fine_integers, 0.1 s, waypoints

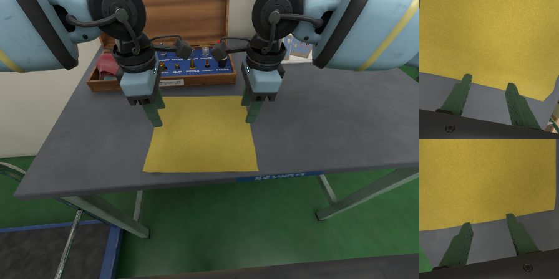R 542 -121 51, 0 5 -100, 100 0 0, 50. L 539 95 58, -1 -6 -100, -100 1 1, 50. Base. Head -4 53. Camera 231 -5 352, 60 -4 -80, -7 -100 0
54230,-12147,5147,-22022,-21982,-547,4953,53861,9457,5848,21745,-22036,526,4958,0,0,0,-691,9264

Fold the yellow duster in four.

53942,-11937,4477,-22006,-21996,-541,4953,53958,9586,5032,21746,-22050,556,4958,57,1,0,-691,9260
